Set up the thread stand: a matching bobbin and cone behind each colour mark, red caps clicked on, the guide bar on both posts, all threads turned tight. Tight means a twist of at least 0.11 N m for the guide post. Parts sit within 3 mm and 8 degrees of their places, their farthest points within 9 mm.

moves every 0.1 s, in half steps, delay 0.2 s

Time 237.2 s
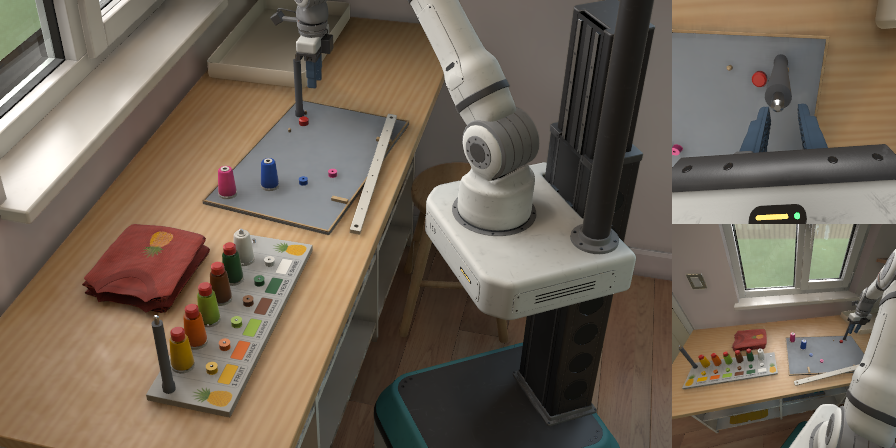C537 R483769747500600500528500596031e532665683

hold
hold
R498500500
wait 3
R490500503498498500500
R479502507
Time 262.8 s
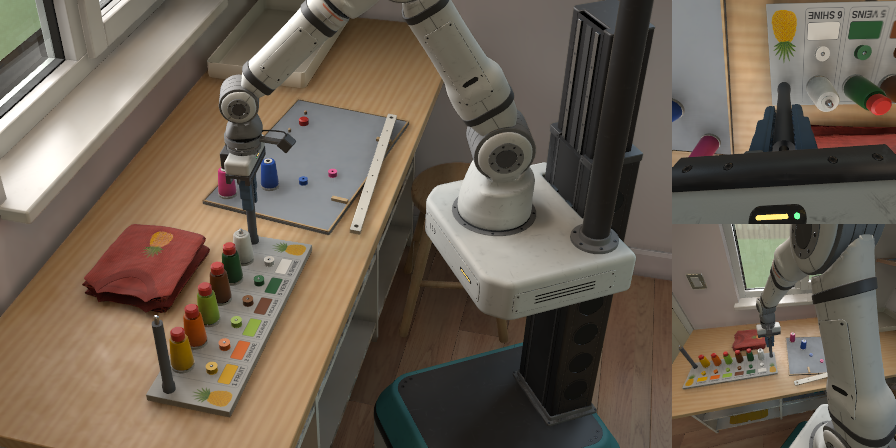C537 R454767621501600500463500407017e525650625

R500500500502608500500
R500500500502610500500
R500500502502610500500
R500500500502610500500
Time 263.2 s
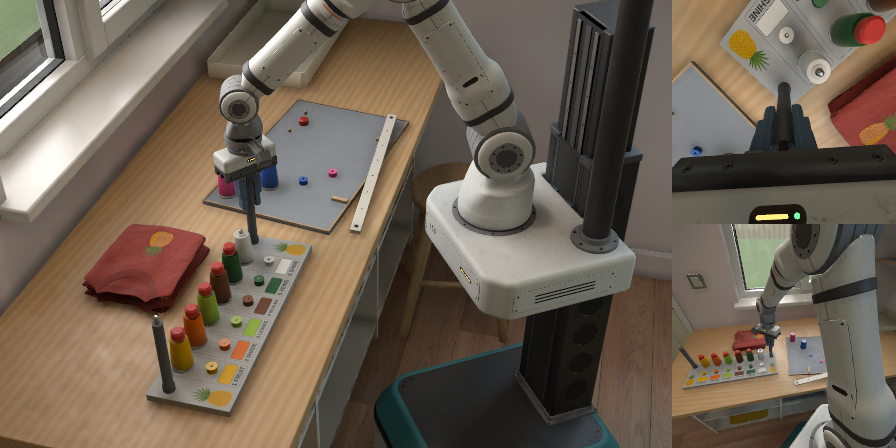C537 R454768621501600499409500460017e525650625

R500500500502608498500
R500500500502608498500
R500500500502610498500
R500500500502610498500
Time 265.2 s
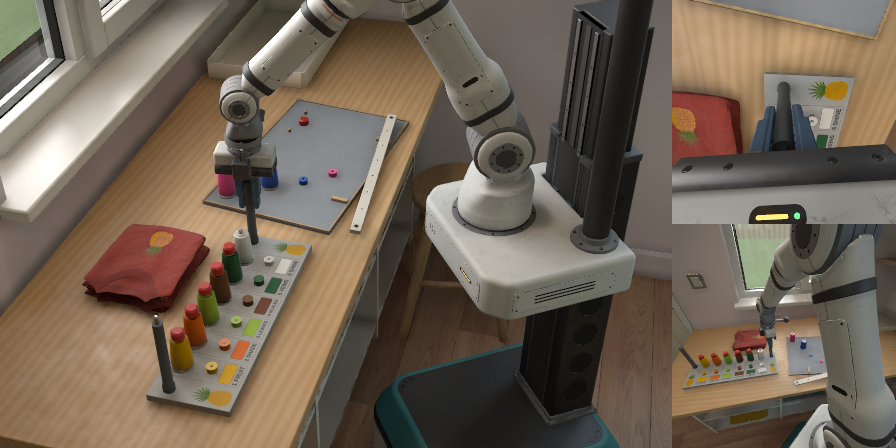C537 R454768621500600500594500467017e526650625

R500498500500608500500
R500498500500602500500
R500498500500566500500
R500498500500526500500
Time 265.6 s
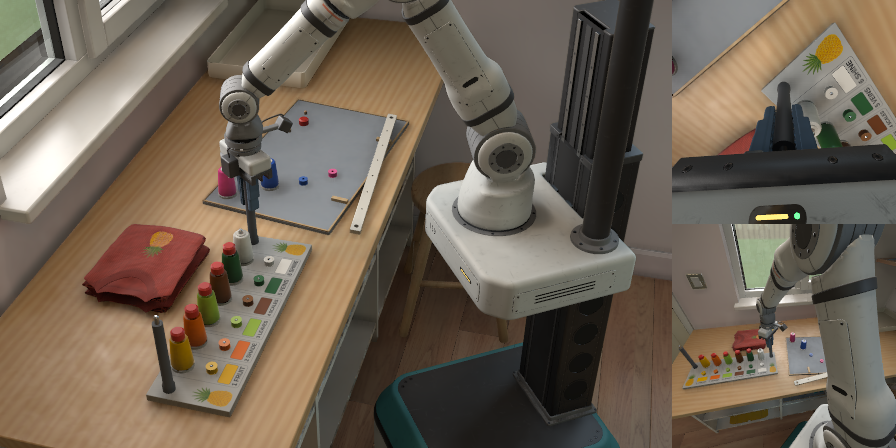C537 R454768621500600500544499410017e525650625

hold
R500498500500500500500
hold
R500498500500500500507
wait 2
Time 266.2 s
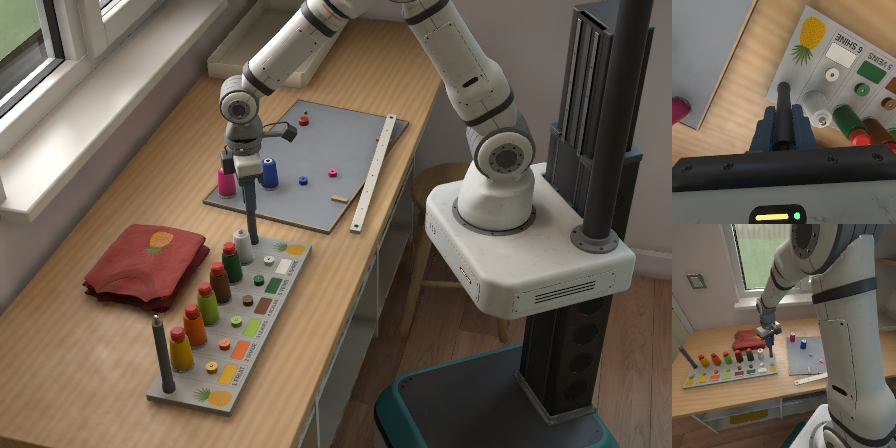C537 R454768621500600500525499403017e525650625

hold
R502500500500492500500
R502500500500454500500
R500500500500412500500
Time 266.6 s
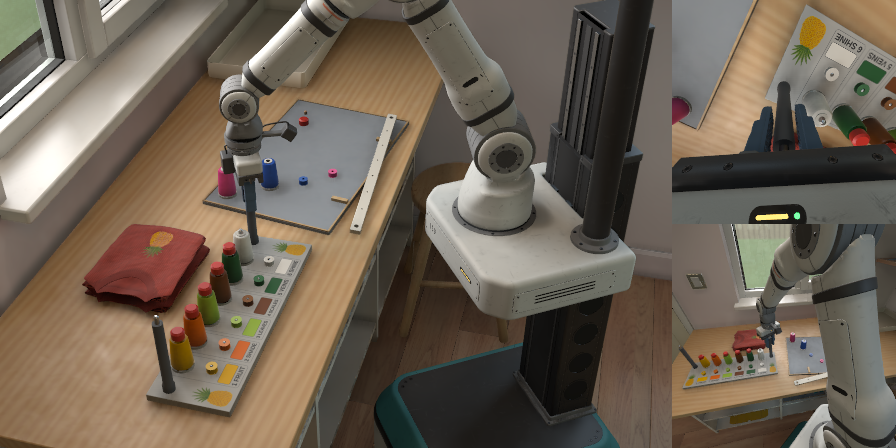C537 R454768621500600500526499403024e526650625

R500500500500388500500
R500500500500384500500
R500498500500382500500
R500498500500382500500
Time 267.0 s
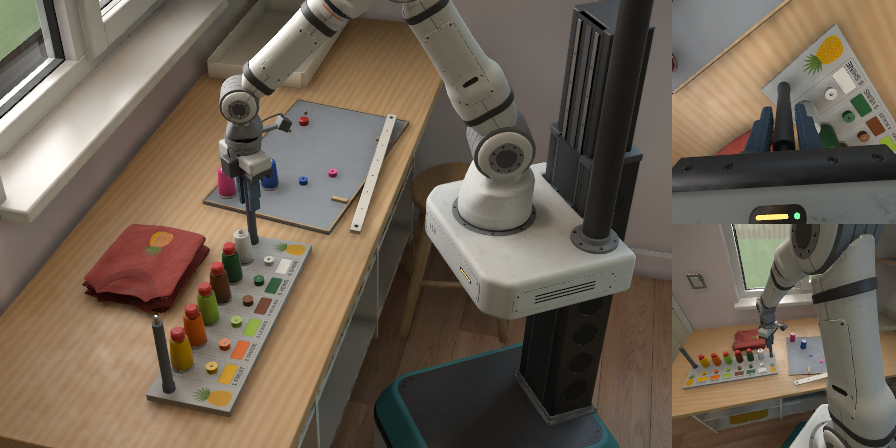C537 R454768621500600500577500436024e526650625

R500500500500384500500
R502500500500384500500
R500500500500384500500
R500500500498382500500
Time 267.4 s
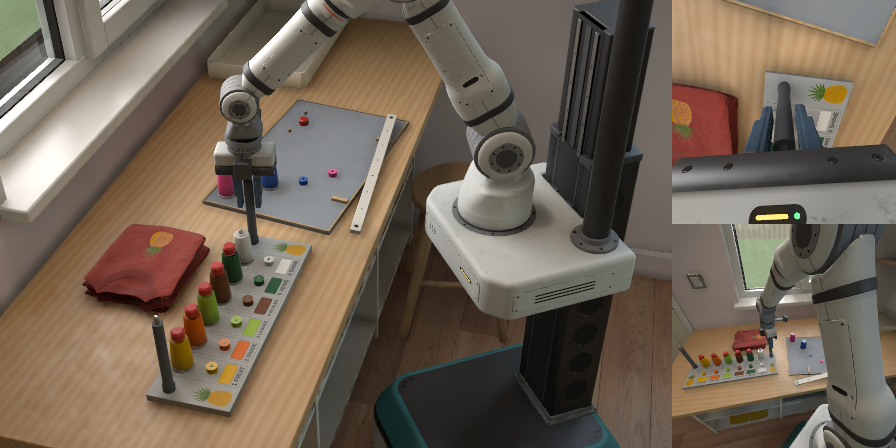C537 R454768621500600500599500514024e526650625

R500500500498382500500
R500500502500384500500
R500498500500384500500
R500498500500384500500
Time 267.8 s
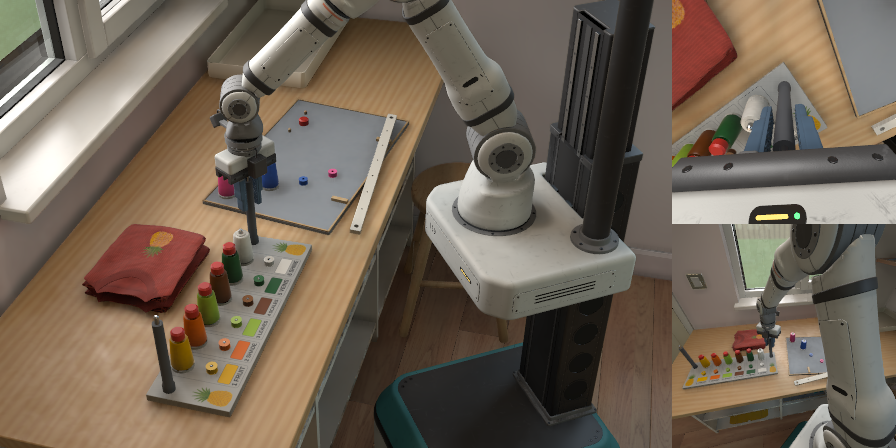C537 R454768621500600499556501583024e526650626

R500500500500382500500
R502500500500382500500
R500500500500384500500
R500500500500384500500
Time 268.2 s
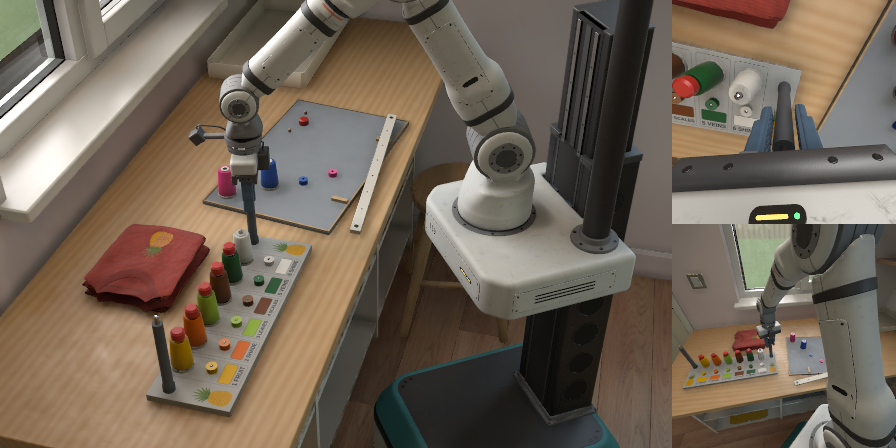C537 R454768622501600499476501597024e525650626

R500500500500384500500
R500500500500382500500
R500498500500382500500
R500498500498384500500
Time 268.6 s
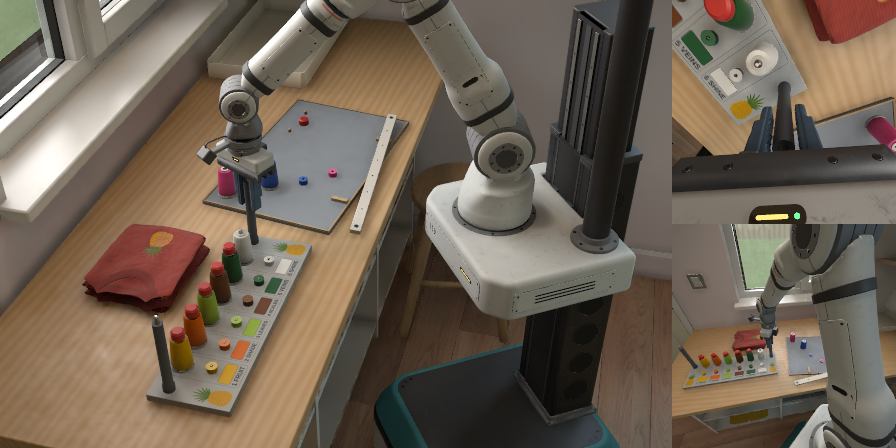C537 R454768621501600500412501548024e525650625

R500500500498384500500
R500500500500384502500
R500500500500382502500
R502498500500382500500
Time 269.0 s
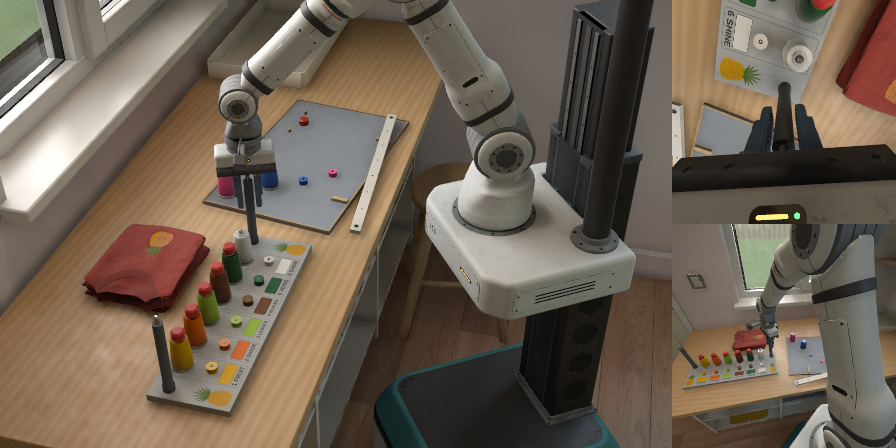C537 R454768622501600499405501468024e525650625

R500500502500384500500
R500500500500392500500
R500500500498430500500
R500500500498472500500
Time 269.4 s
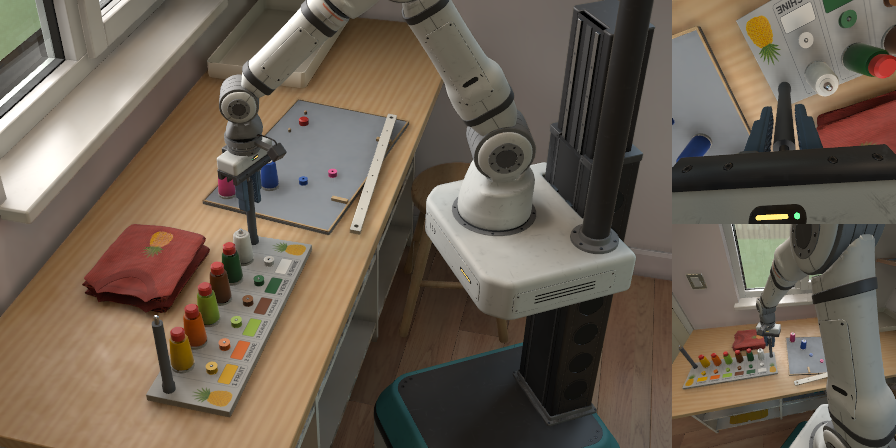C537 R454768622501600500460500408024e525650625

hold
R502500500500500500491
hold
hold
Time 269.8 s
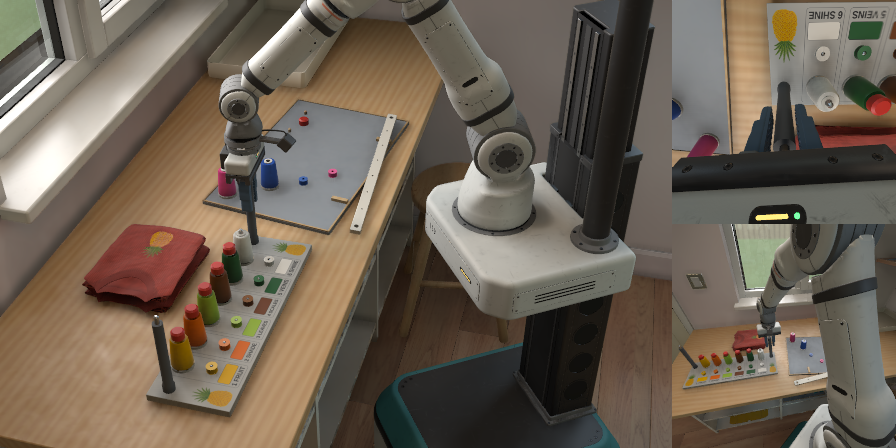C537 R454768622501600499480499402024e525650626

hold
hold
hold
R500498500502542500497
R500498500502586500500
